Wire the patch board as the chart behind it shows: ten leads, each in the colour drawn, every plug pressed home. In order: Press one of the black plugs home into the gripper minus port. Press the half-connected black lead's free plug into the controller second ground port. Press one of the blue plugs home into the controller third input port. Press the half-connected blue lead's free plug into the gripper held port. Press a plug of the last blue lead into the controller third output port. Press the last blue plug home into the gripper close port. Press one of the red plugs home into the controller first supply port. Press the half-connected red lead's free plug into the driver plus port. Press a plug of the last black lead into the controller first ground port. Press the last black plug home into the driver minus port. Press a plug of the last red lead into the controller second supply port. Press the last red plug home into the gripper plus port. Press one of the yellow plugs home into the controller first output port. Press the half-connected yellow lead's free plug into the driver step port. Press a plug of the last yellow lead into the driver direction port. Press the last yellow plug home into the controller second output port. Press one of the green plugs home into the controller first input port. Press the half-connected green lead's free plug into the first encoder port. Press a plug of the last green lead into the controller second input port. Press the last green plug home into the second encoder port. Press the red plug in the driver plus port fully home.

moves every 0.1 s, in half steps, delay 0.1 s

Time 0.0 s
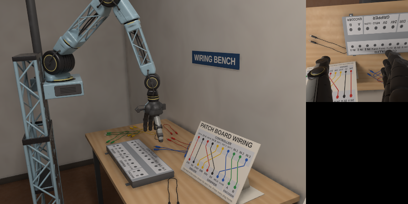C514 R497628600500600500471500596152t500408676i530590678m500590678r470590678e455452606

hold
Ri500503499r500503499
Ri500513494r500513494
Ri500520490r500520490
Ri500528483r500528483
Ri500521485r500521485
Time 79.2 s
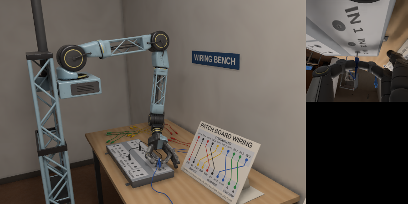C514 R502672595504567425599504510004t500484659i530594676m500512660r470595676e506512665

R500496500500500500500
hold
R500500500
hold
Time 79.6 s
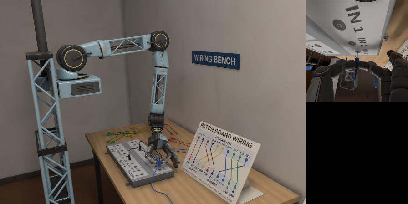C514 R502671595504566425599505510004t500484659i530595676m500512660r470595676e506512665

Rt500507496m500491495
R500496500501500497500m500490494
R498492501500500496500m500489494
R499496503500500496500
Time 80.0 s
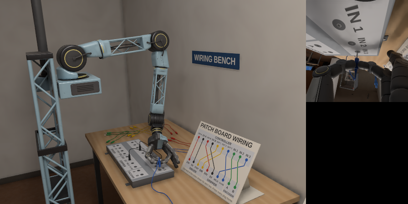C514 R502671595505567426599503510004t500484659i530595676m500512660r470595676e505511666

R499504503
R501510502
R500510500
R500510500
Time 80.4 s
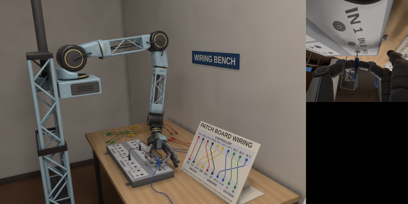C514 R502672596506567426600502510004t500484659i530595676m500512660r470595676e505513667

R500510500
hold
hold
hold
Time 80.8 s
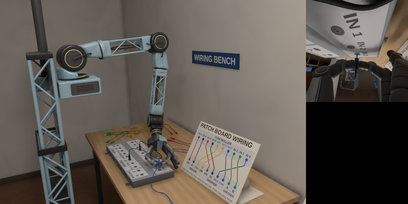C514 R502673596506566425600502510004t500484659i530595676m500512660r470595676e505514667

R500502500t500509494m500487492
R500506500t500510494m500486492
R500508500t500512493m500483490
R500510500t500513491m500480487
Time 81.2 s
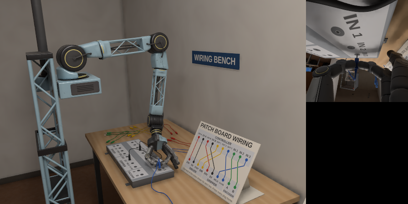C514 R502673596506566425600502510004t500484659i530595676m500512660r470595676e505514667

R500510500t500508496m500489494
Rt500501500m500499500
R501500497t500499500m500501500
hold
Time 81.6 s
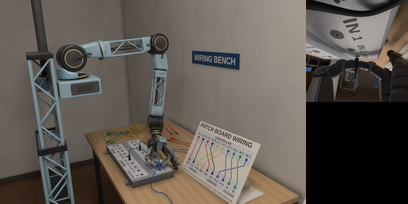C514 R502675596506566426600502510004t500484659i530595676m500512660r470595676e505516667

R502498495t500498500m500502500
R501496493t500498500m500502500
R502496490t500495500m500505500
R502496488t500496499i500515492r500514493
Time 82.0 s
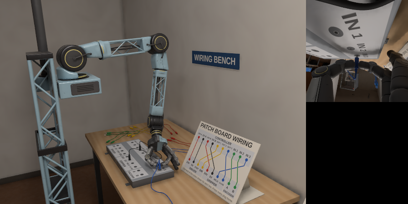C514 R502674595506567426600502510008t500482659i530595676m500514660r470595676e505515667

R502496490t500506499i500530480m500496500r500530481
Rt500507499i500527482m500495500
R499502498t500503499
Rt500503498i500505496m500496498r500505496
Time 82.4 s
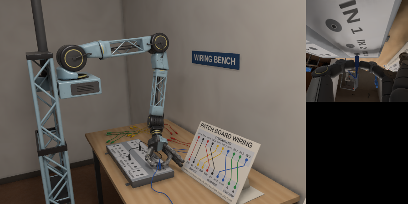C514 R502674593506567426600502510008t500483659i530622659m500514661r470622660e506515666

R502506499t500510494i500497502m500485491r500497502
R500508500t500516490i500493506m500476483r500493506
R500510500t500518488i500493506m500473481r500490508
R500514500t500517489i500492506r500493505e503512497
